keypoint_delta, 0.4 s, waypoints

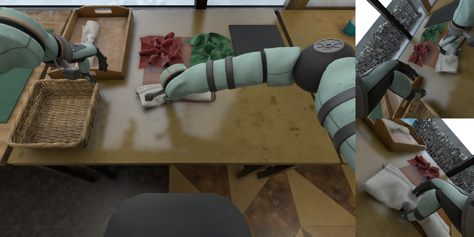R -37 521 375, -6 100 -1, -15 0 99, 51, tips 13 7 105, 17 70 105, 3 71 105. L -219 370 332, 0 100 0, -33 0 -94, 34, tips 13 -16 104, 18 -63 105, 3 -62 105. Base. Head 0 52. Camera 543, 0 89 46, 100 0 0

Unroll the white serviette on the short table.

R502456502509501496515501506t500500500i500501500m500500500 L500500500502500504499500496t500500500i500499500m500500500 B500500500
